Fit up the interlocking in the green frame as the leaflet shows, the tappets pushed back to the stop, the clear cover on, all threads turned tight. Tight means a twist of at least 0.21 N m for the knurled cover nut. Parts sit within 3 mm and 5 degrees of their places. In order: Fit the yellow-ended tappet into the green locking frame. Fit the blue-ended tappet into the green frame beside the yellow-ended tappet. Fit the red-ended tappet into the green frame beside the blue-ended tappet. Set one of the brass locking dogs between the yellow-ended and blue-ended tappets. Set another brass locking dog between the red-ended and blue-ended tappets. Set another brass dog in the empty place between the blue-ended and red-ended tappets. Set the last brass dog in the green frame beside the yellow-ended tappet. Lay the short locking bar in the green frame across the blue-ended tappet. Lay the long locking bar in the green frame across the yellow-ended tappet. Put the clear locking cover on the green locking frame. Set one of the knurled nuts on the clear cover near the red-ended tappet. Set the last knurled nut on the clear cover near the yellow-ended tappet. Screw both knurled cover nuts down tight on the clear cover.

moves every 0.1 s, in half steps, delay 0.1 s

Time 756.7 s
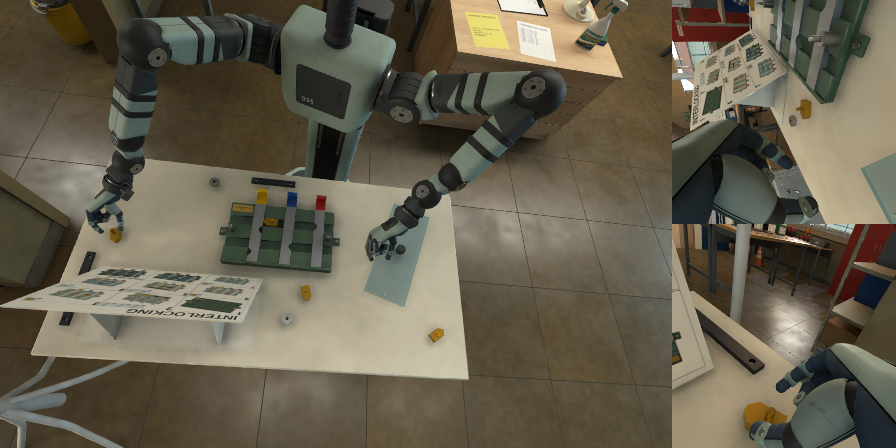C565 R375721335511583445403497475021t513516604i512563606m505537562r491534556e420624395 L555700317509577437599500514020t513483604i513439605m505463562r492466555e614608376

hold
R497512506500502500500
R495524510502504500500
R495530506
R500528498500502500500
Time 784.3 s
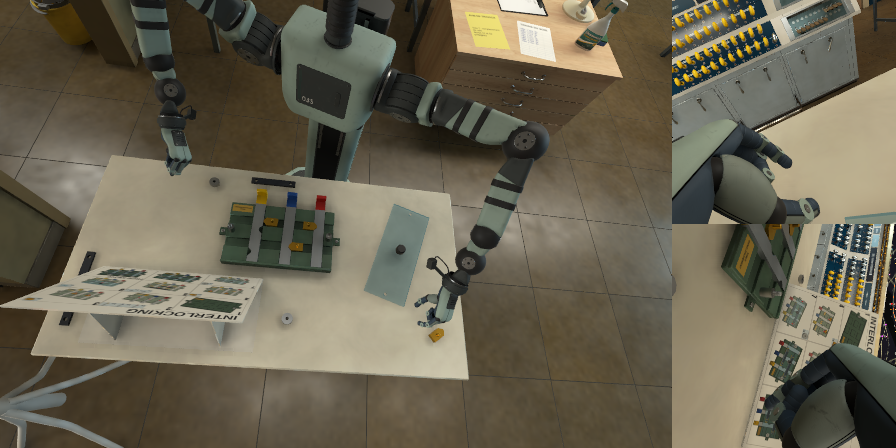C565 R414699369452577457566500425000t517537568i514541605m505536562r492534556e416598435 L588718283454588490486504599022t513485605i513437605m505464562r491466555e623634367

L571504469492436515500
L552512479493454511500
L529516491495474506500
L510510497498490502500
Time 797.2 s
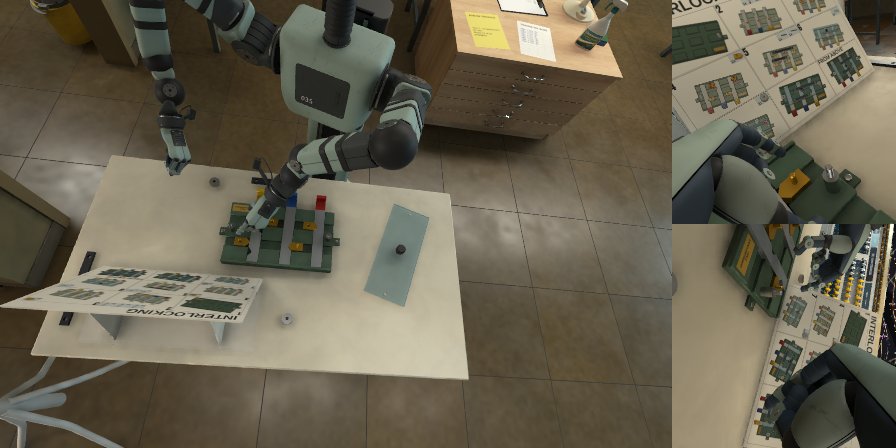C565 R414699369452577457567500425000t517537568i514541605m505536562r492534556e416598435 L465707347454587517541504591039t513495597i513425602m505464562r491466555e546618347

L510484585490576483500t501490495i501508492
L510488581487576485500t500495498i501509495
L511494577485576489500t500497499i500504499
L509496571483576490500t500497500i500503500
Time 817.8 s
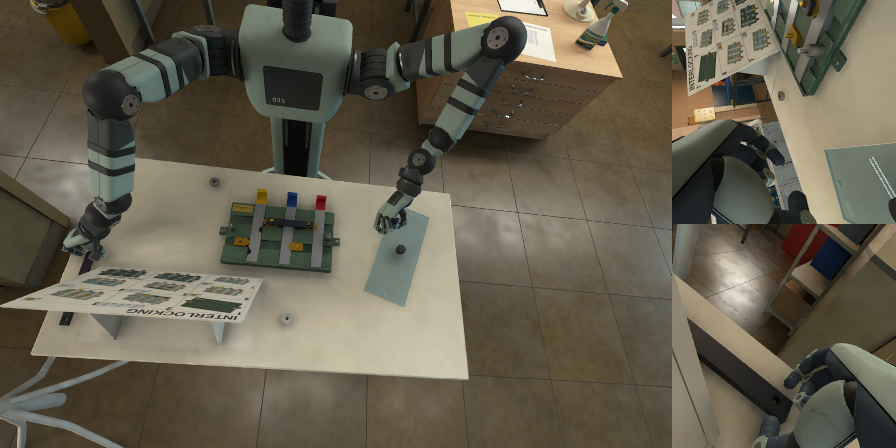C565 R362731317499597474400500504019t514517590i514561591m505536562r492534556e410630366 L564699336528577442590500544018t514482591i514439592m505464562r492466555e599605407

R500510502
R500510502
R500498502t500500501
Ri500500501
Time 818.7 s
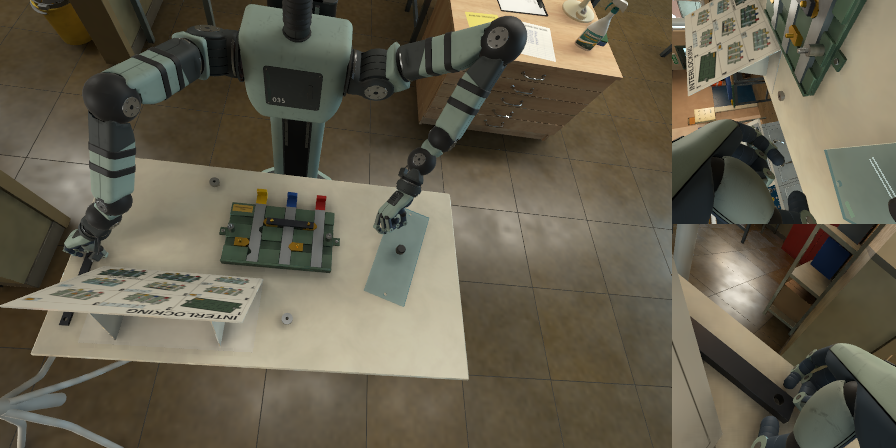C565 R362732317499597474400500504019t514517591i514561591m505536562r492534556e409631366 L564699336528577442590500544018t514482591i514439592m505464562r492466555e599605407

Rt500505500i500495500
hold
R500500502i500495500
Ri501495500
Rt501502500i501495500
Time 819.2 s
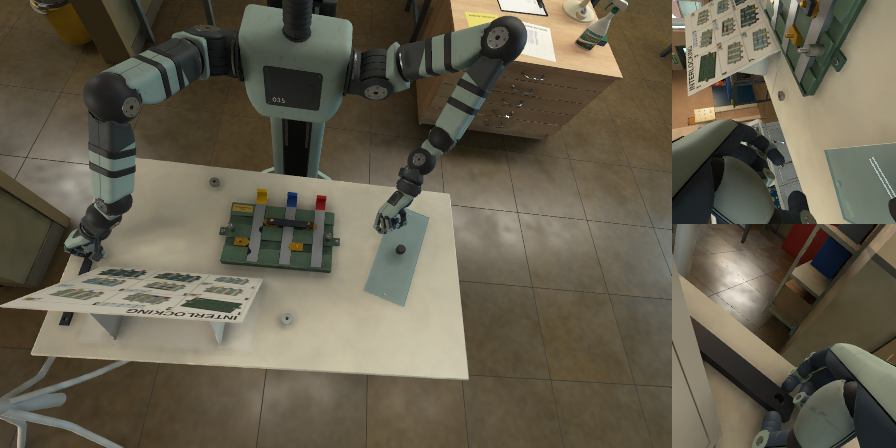C565 R362732317499597474400500504012t514522591i514556591m505536562r492534556e409631366 L564699336528577442590500544018t514482591i514439592m505464562r492466555e599605407

Rt501502500i501495500
Rt501503500i500501500
Rt500502499i500497499
Rt500506497i501494496m500500498r500500498
Rt500509496i502489495m500500497
Rr500500497
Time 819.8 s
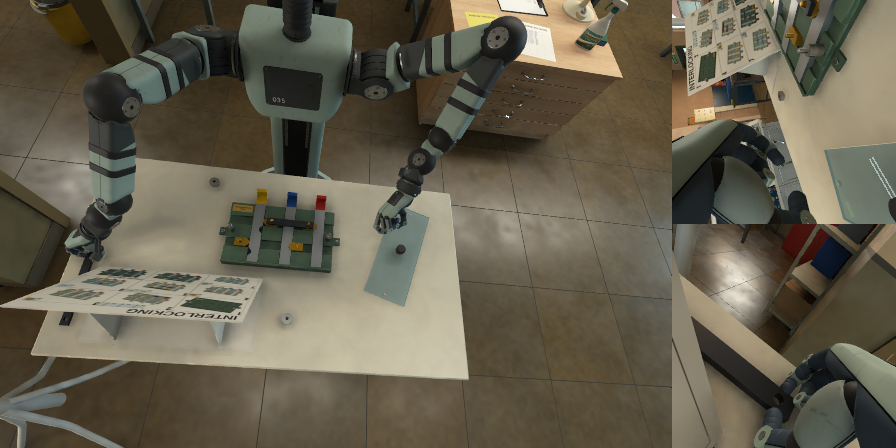C565 R362732317499597474400500504008t515524590i515552591m505537560r492534554e409631366 L564699336528577442590500544018t514482591i514439592m505464562r492466555e599605407

Rm500500497
Rt500505498i501493497m500500497r500500498
Rt500504499i500495498r500500498
Rm500500497r500500498
Rr500500498
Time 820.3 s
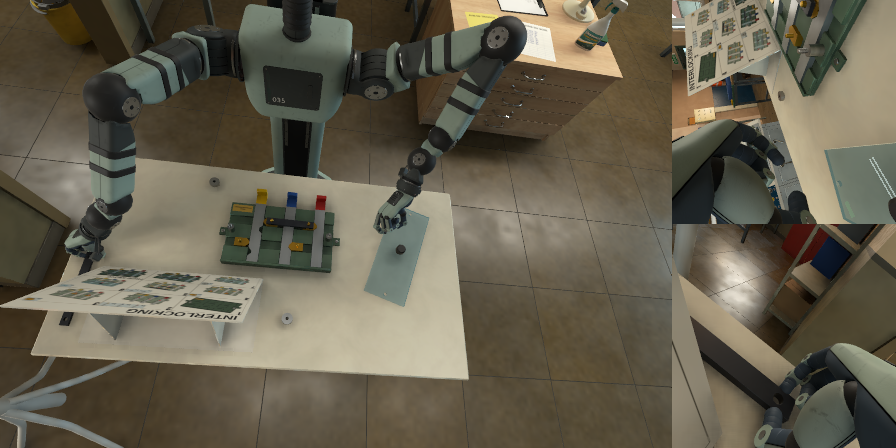C565 R362732317499597474400500504008t515524590i515552592m505537557r492534552e409631366 L564699336528577442590500544018t514482591i514439592m505464562r492466555e599605407

R500498510t500504498m500500498r500500498
R501498526i501494497m500500498r500501498
R501496546r500501498
R502496564m500501498
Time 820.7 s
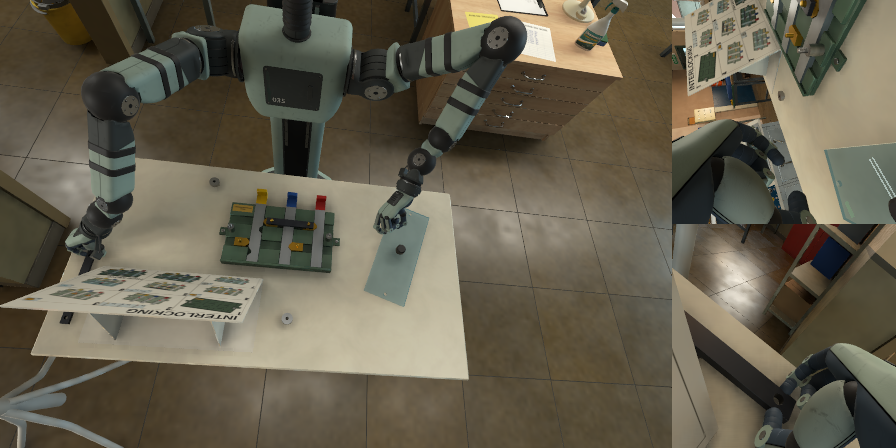C565 R362732319499597474400500504008t514524591i515552592m505537555r492534549e409630366 L564699336528577442590500544018t514482591i514439592m505464562r492466555e599605407

R502496574t500505498i501493497r500501499
R502498578r500501499
R502500574t500506497i501492496
R502500566t501507497i502491496r500501499
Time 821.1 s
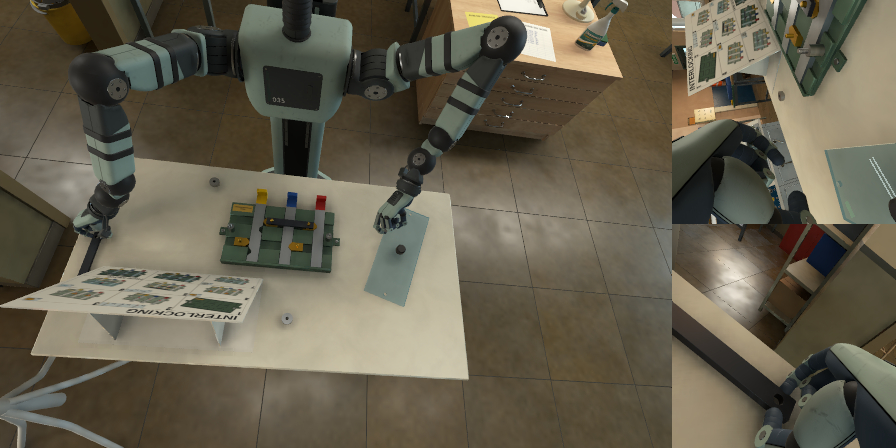C565 R363731334499597474400500504008t514524591i515552592m505538553r492535548e405624371 L564699336528577442590500544018t514482591i514439592m505464562r492466555e599605407

R501500552t501508496i502490495
R501500538
R501500524t500505498i501495497
R500498512t500501500i500499500
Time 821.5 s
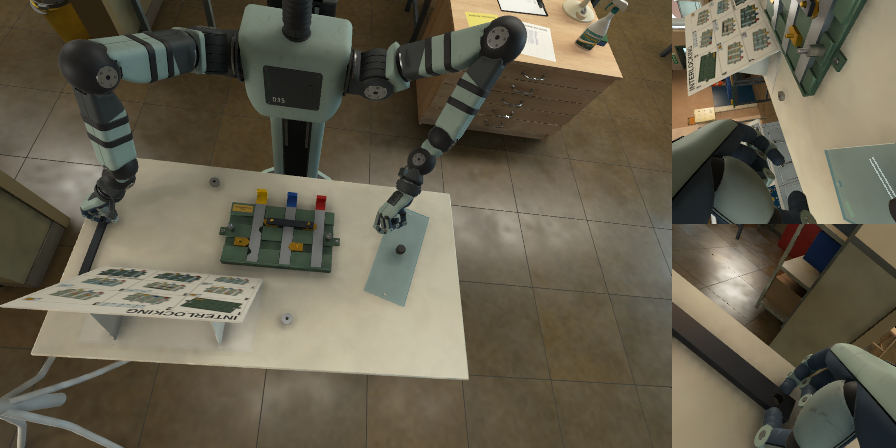C565 R364732345499597474400500504008t515524591i515552592m505538553r492536547e402621374 L564699336528577442590500544018t514482591i514439592m505464562r492466555e599605407

Rt500499500i500501500
hold
Rt500498500i500501500
Ri499501500
Rt499494501i499505500
Rt499493501i499510499m500499504r500499504
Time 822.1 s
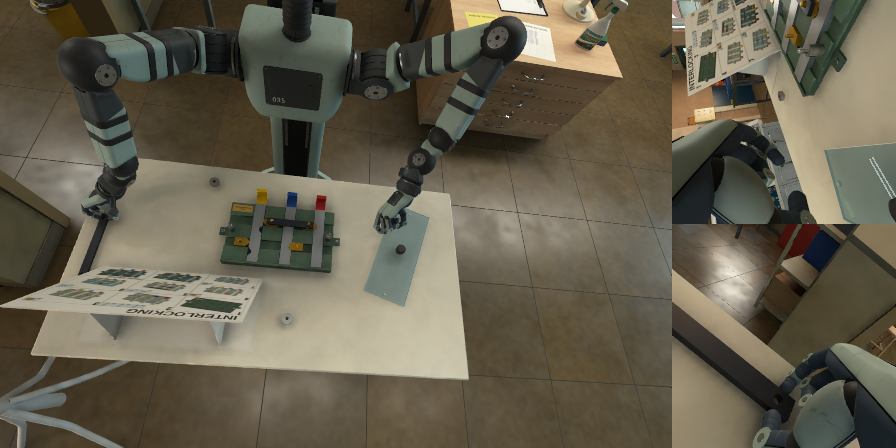C565 R364732346499597474400500504011t515522591i515554592m505538553r492536547e402621374 L564699336528577442590500544018t514482591i514439592m505464562r492466555e599605407

Rt499494500i499508499m500498506
Rt499496499i499504499m500499506r500499504
Rm500500505r500499504
Rt500500499i500499500m500501504r500499504
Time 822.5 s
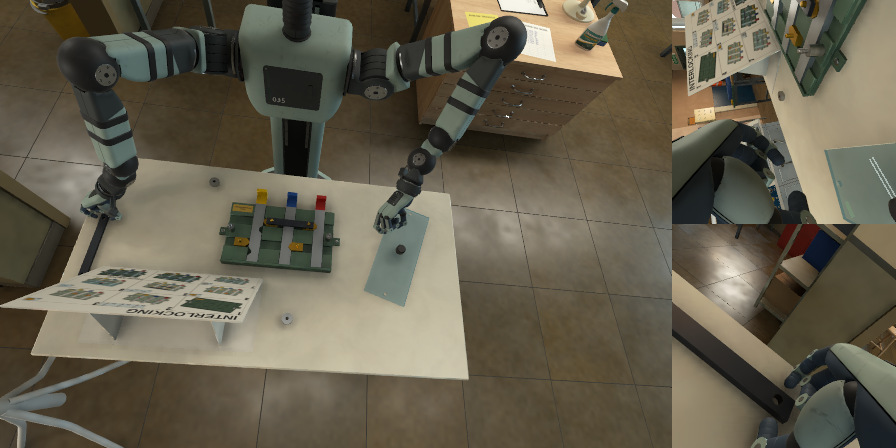C565 R364732346499597474400500504021t513515591i514562591m505536559r492535551e402621374 L564699336528577442590500544018t514482591i514439592m505464562r492466555e599605407

Rt500502500r500499504
R500498502
R500490496
R499478480502500500500
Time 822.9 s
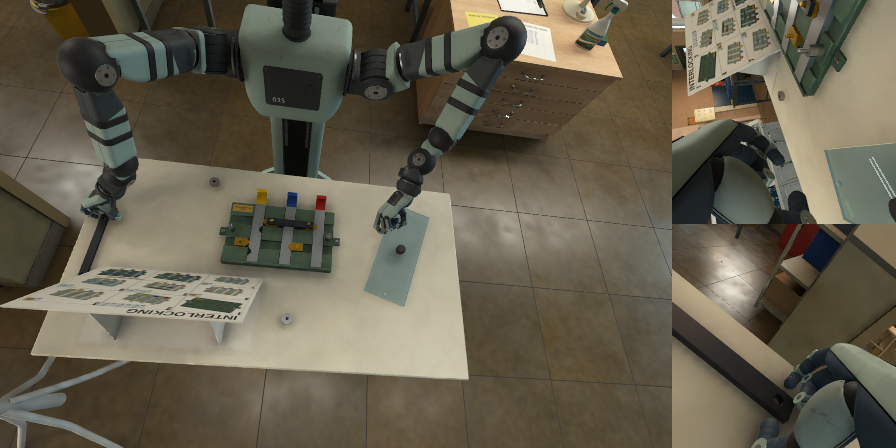C565 R364732346499597474400500504020t513516590i514562591m505537562r492534555e402620374 L564699336528577442590500544018t514482591i514439592m505464562r492466555e599605407

R499476456506500500500
R498486428510500500500
R498496418510500500500
R498500428508502500500
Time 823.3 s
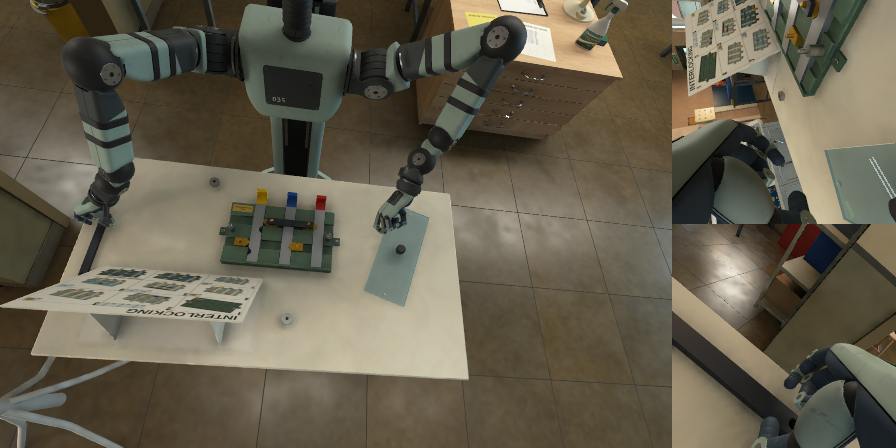C565 R363728337499598478400500504020t513517591i514562591m505537562r492534555e406620372 L564699336528577442590500544018t514482591i514439592m505464562r492466555e599605407

R499498454506502500500
R499498480
hold
hold
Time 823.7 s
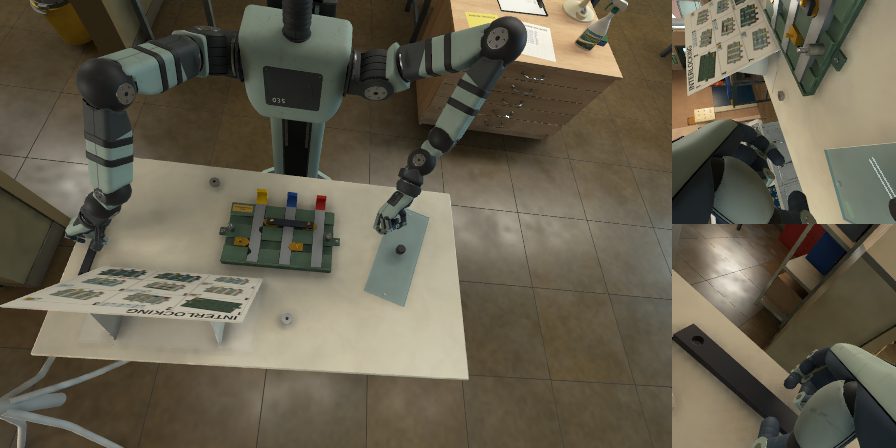C565 R363728326499599483400500505020t513517591i514562591m505537562r492534555e409625368 L564699336528577442590500544018t514482591i514439592m505464562r492466555e599605407

hold
hold
hold
R498500504
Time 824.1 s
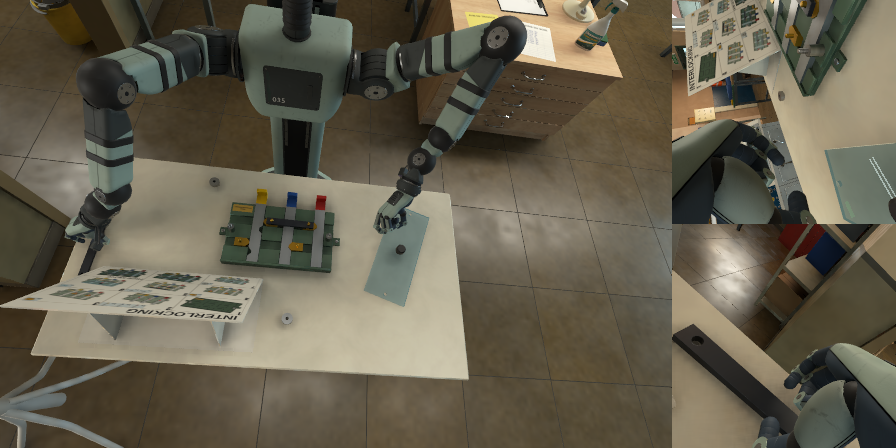C565 R363728326499599483400500505020t513517591i514562591m505537562r492534555e409625368 L564699336528577442590500544018t514482591i514439592m505464562r492466555e599605407

hold
hold
hold
R500500500
R500504498
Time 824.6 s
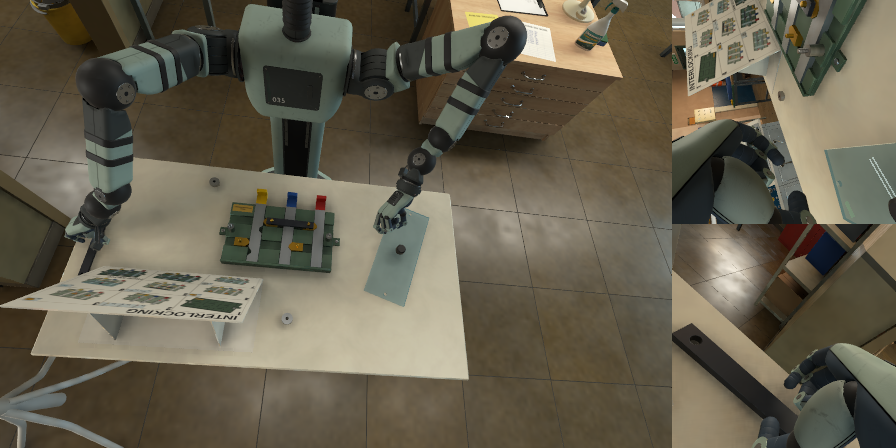C565 R362728326499598483400500505020t513517591i514562591m505537562r492534555e409625368 L564699336528577442590500544018t514482591i514439592m505464562r492466555e599605407

R500508498
R500510498
R500510498
R500512500
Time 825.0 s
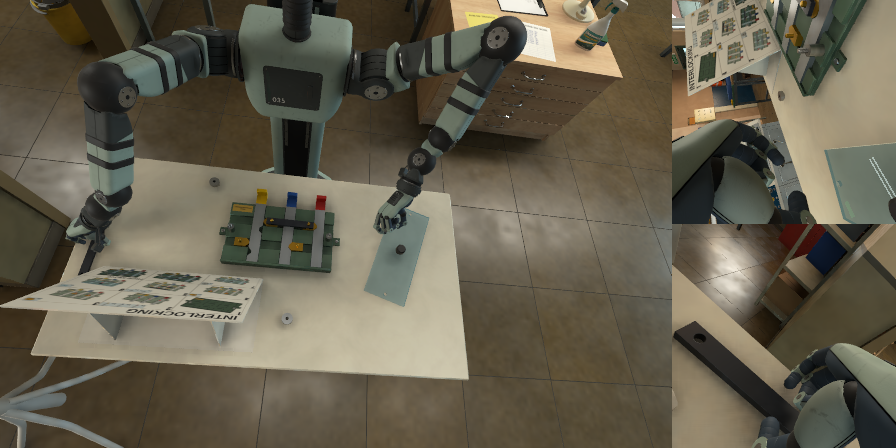C565 R362730326499599483400500505020t513517591i514562591m505537562r492534555e409627367 L564699336528577442590500544018t514482591i514439592m505464562r492466555e599605407

R500512502
R500510502
R500498502
hold
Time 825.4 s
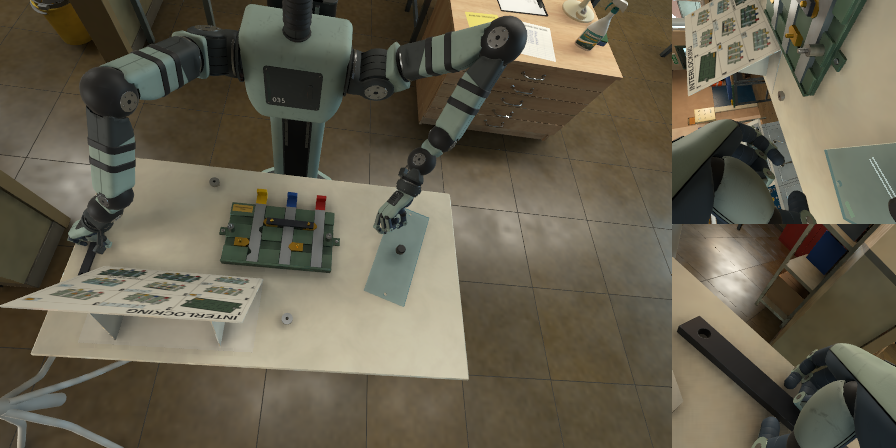C565 R362732325499598483400500505020t513517590i514562591m505537562r492534555e409629367 L564699336528577442590500544018t514482591i514439592m505464562r492466555e599605407

hold
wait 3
Ri500499500
Rt501504500i501496500
Ri501495500
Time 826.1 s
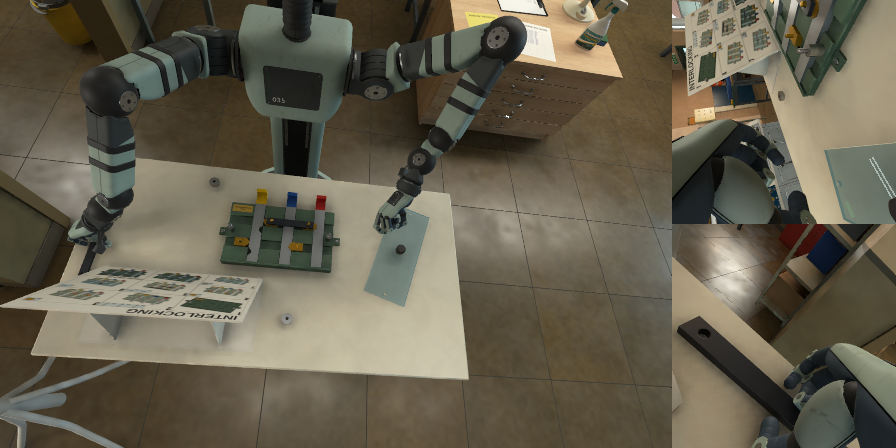C565 R362732325499598483400500505019t513517591i514561591m505537562r492534555e409628367 L564699336528577442590500544018t514482591i514439592m505464562r492466555e599605407

Rt501504500
Rt500503500i500495500
Ri500496500
Rt500502500i500496500
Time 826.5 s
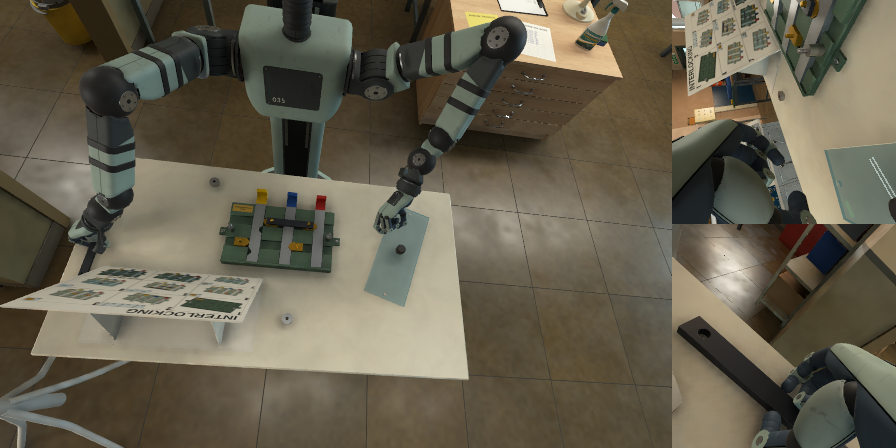C565 R362732325499598483400500505011t514522591i515555591m505537562r492534555e409628367 L564699336528577442590500544018t514482591i514439592m505464562r492466555e599605407

Rt500503500i500495500
Rt500504500i500497500
Rt500502499i500498499
Rt500505497i501494496m500500498r500500498
R500500502t501509495i502490494m500500497
Rt501509496i502491495r500500497
Rt501510496i502489495m500500497
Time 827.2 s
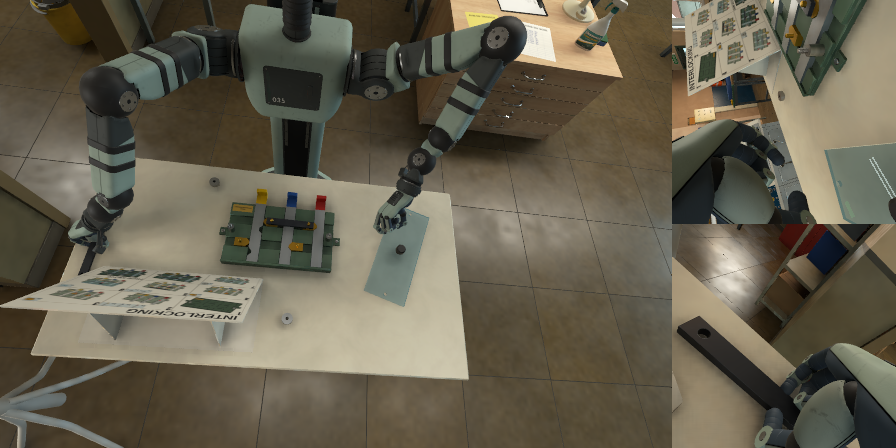C565 R362732325499599483400500505008t514524590i515552591m505537559r492534553e409628367 L564699336528577442590500544018t514482591i514439592m505464562r492466555e599605407

Rr500500498
Rm500500497r500500498
Rr500500498
R500498502
R500478502m500500498r500500498
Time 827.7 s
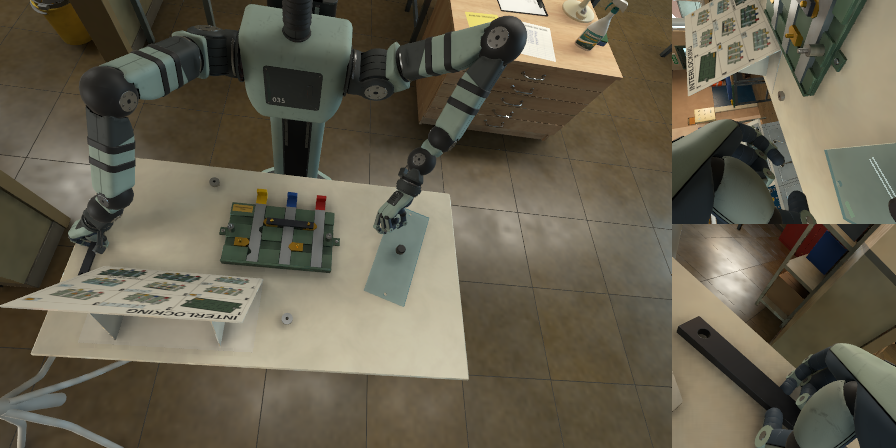C565 R362732325499598483400500505008t514524591i515552592m505537556r492534550e409628367 L564699336528577442590500544018t514482591i514439592m505464562r492466555e599605407

R500450504
R502418514
R507396532m500501498r500501498
R527398545500494500500
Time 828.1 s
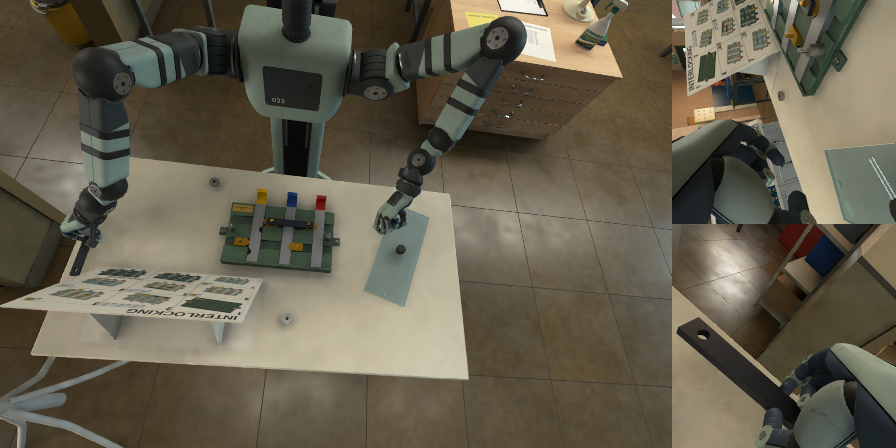C565 R363720327499598483400500505008t514524591i515552592m505537554r492534549e409621370 L564699336528577442590500544018t514482591i514439592m505464562r492466555e599605407

R555416551500486500500
R585436540500478500500
R609448523500470500500r500501499
R618462511500468500500
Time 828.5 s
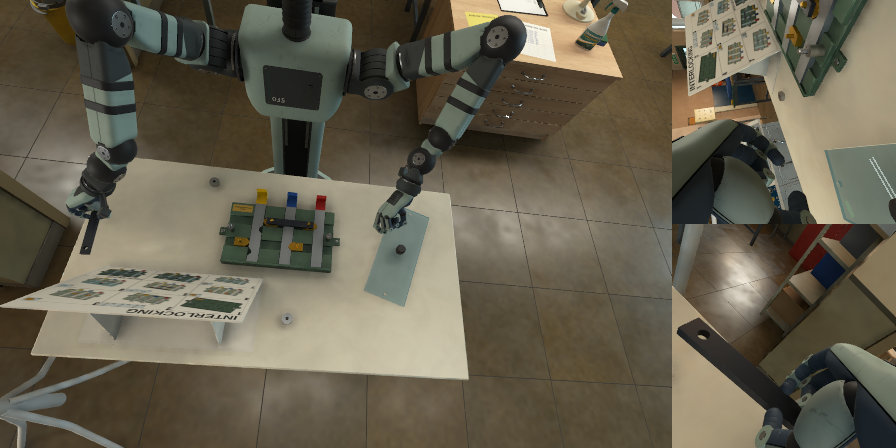C565 R380703336502598482401500490008t514524591i515552592m505538553r492535547e417599384 L564699336528577442590500544018t514482591i514439592m505464562r492466555e599605407

R616476503500468500500
R602508491500472500500
R590544480500474500500
R585564472502472498500
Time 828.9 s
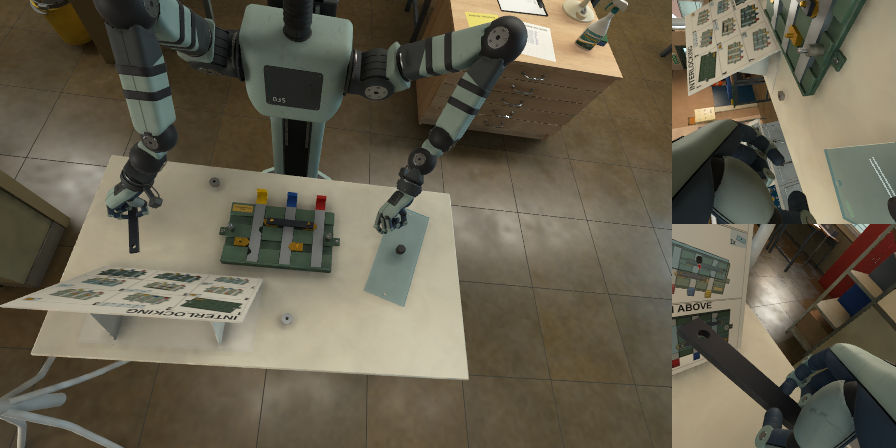C565 R402704334505598483405499469008t514524591i515552592m505538553r492536547e428597382 L564699336528577442590500544018t514482591i514439592m505464562r492466555e599605407

R589562474500468498500
R602540485500458500500
R616518499500448500500
R626502505498442498500
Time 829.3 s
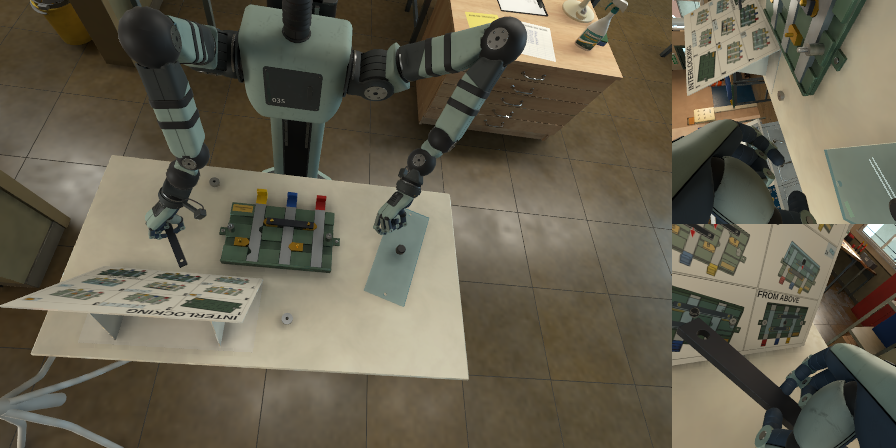C565 R420714330509599486416500447008t514524591i515552592m505538553r492536547e435603375 L564699335528577442590500544018t514482591i514439592m505464562r492466555e599605407

R628498507498440498500
R628498505500438500500
R628498503500438500500
R628498505500438498500
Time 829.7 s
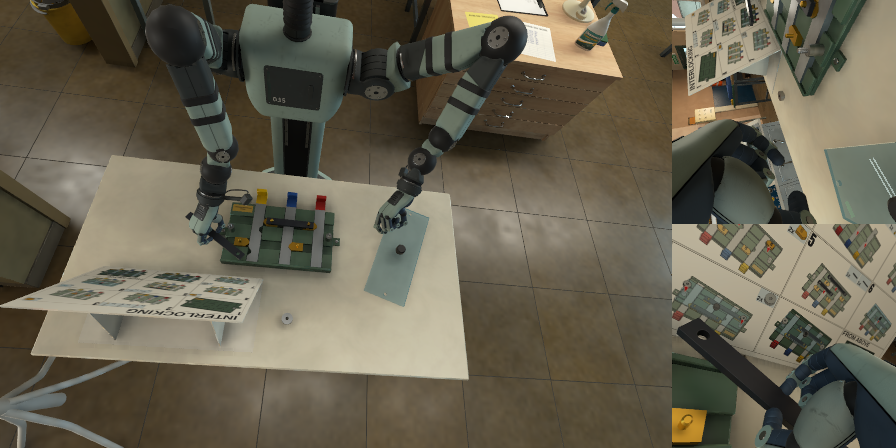C565 R448714330514599491447500415008t514524591i515552592m505538553r492536547e445602376 L564699336528577442590500544018t514482591i514439592m505464562r492466555e599605407

R628498507500440498500
R616500505498444498500
R600506505498452498500
R564516504500468498500
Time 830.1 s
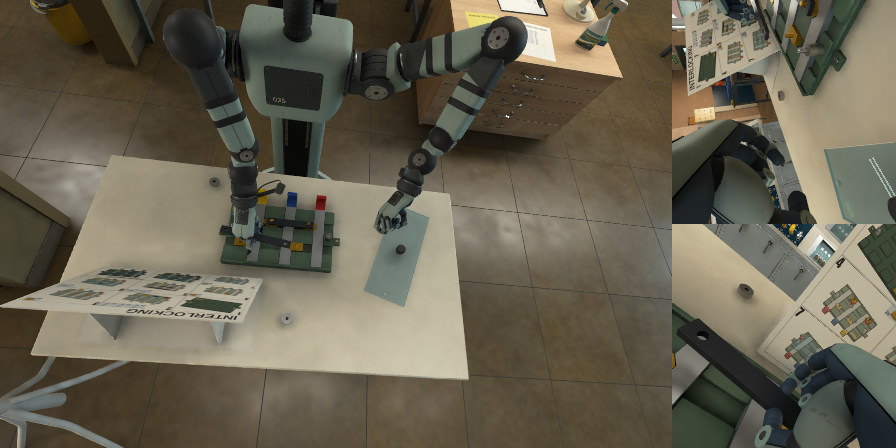C565 R474714331517598497486499401008t514524591i515552592m505538553r492536547e451603377 L564699336528577442590500544018t514482591i514439592m505464562r492466555e599605407

R530526503500486500500
R506522502500496500500
hold
R496498502500500498500
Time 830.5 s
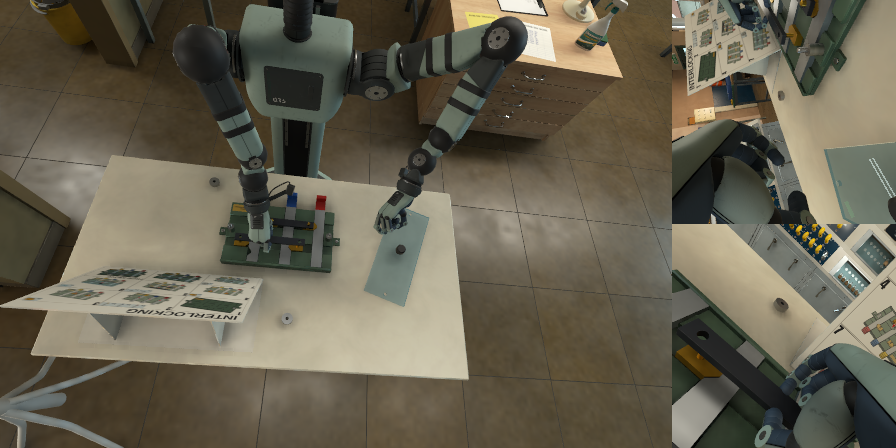C565 R480719331517598499497500400008t514524591i515552592m505538553r492536547e454607374 L564699336528577442590500544018t514482591i514439592m505464562r492466555e599605407

hold
R498498502
hold
R494502500500502498500
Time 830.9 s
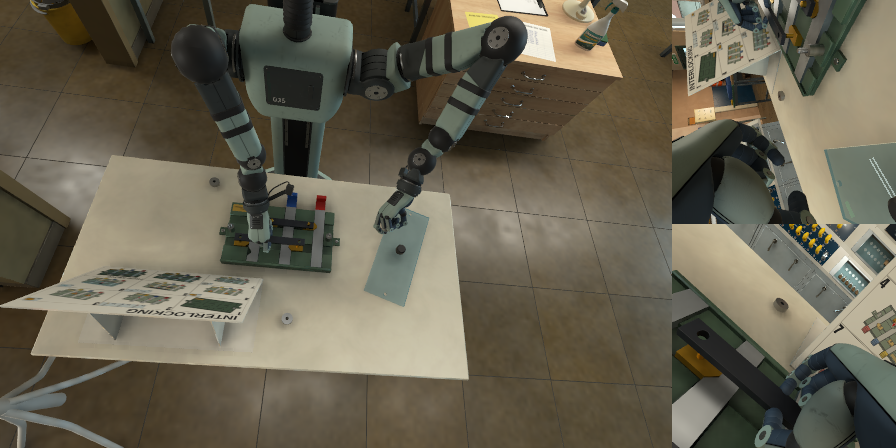C565 R480719331518598499497500400008t514524591i515552592m505538553r492536547e454607373 L564699336528577442590500544018t514482591i514439592m505464562r492466555e599605407

R488506498500504498500
hold
R494500500500502498500
hold
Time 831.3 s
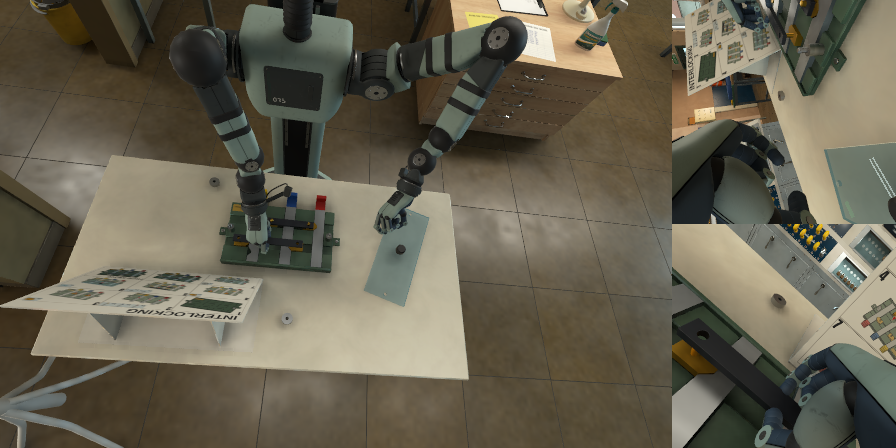C565 R479720331519598499495500400008t514524591i515552592m505538553r492536547e453608372 L564699336528577442590500544018t514482591i514439592m505464562r492466555e599605407

hold
hold
hold
R498496502
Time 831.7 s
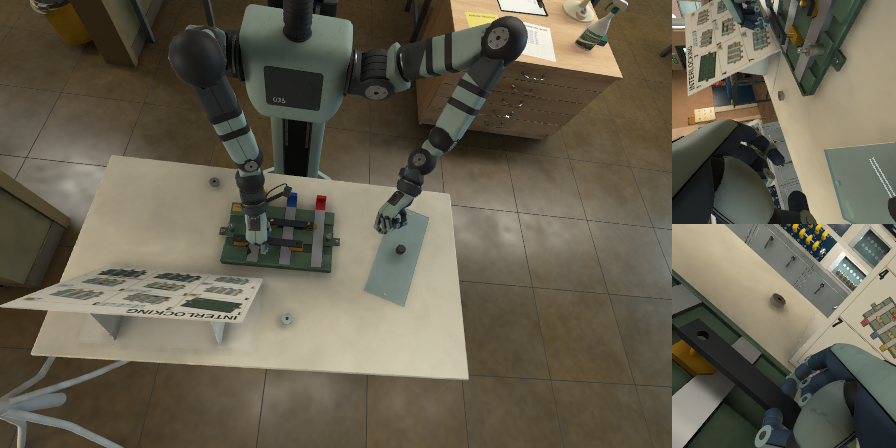C565 R479720331519598499495500400008t514524591i515552592m505538553r492536547e452608372 L564699336528577442590500544018t514482591i514439592m505464562r492466555e599605407

hold
hold
hold
R498500502500498500500
R500504502502498500500
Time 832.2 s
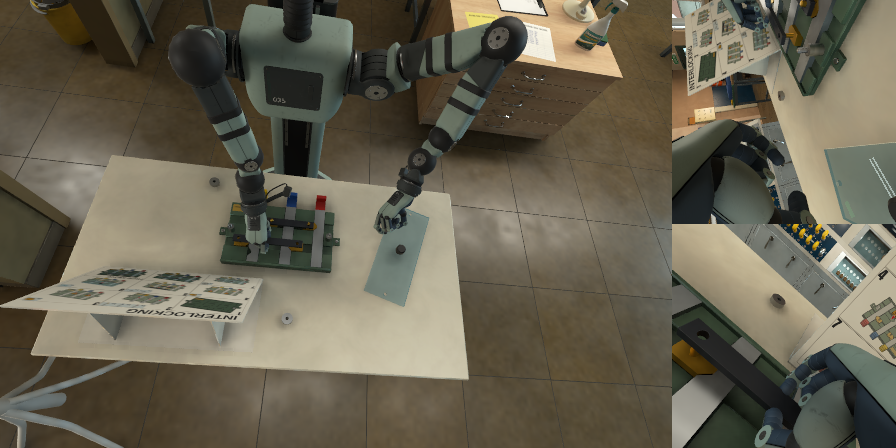C565 R479720331519598499495500400008t514524591i515552592m505538553r492536547e452608372 L564699336528577442590500544018t514482591i514439592m505464562r492466555e599605407

R500506502
R498508502
R498508502
R498508502
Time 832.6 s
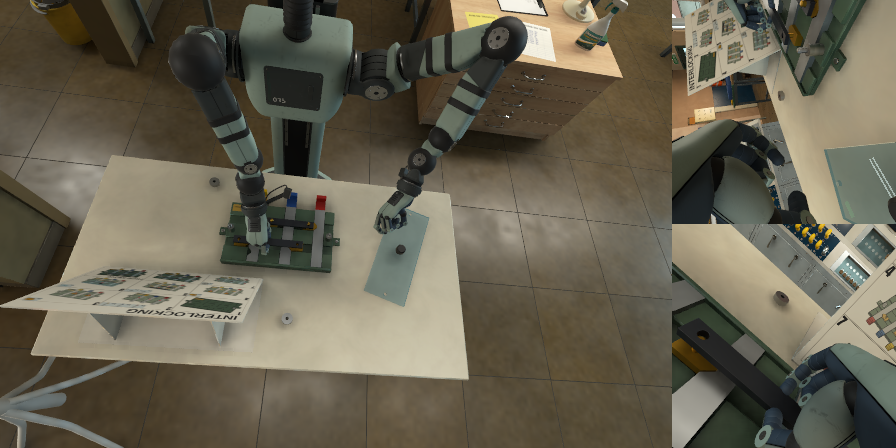C565 R479722331519598500496501400008t514524591i515552592m505538553r492536547e452609371 L564699336528577442590500544018t514482591i514439592m505464562r492466555e599605407

R498508502
R498508504
R498508504
R498508502
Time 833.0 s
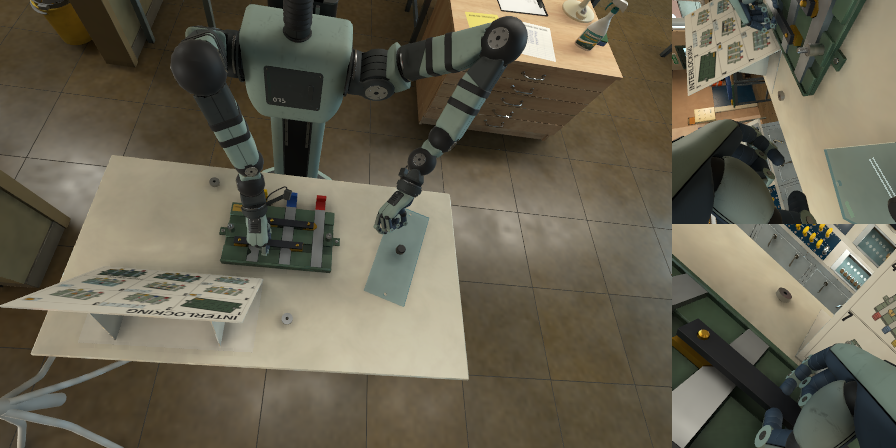C565 R479724331519598500496501400008t514524591i515552592m505538553r492536547e453611370 L564699336528577442590500544018t514482591i514439592m505464562r492466555e599605407

hold
R500500502
hold
hold
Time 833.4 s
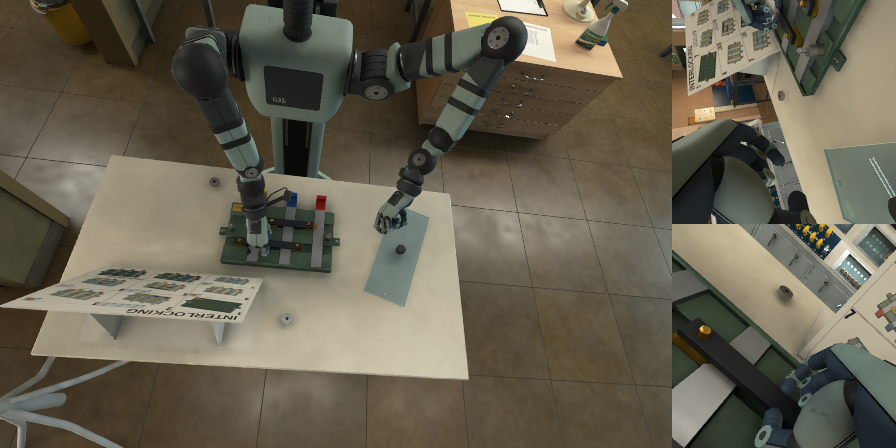C565 R479725331519598500496501400008t514524591i515552592m505538553r492536547e453612370 L564699336528577442590500544018t514482591i514439592m505464562r492466555e599605407

Li500500501
Lt500503505i500495507m499500507
R498500502 Lt500512512i501485513m499495524
Lt500523513i503477511m499473539
Lt501524508i504478505m501454535
